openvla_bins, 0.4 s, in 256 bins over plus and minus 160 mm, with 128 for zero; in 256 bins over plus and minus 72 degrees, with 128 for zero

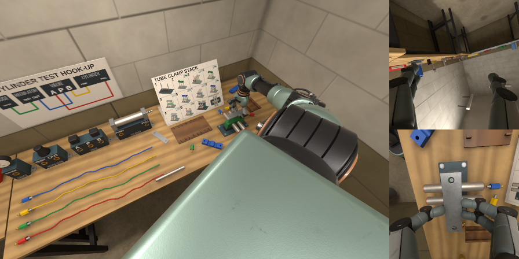R 240 -92 932, -1 60 80, -46 -71 53, 25, tips 0 -24 130, 12 19 131, -12 19 131. L -525 625 400, -95 25 18, 1 60 -80, 126, tips 0 75 145, 12 -74 147, -12 -74 147. Base. Head -47 54. Camera 824, 0 -59 -81

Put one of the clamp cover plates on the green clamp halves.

129 131 132 128 128 128 22 128 128 128 128 128 128 128 128 128 128 128 128 128 128 128 255 128 128 128 128 128 128 128 128 128 128 128 128 128 128
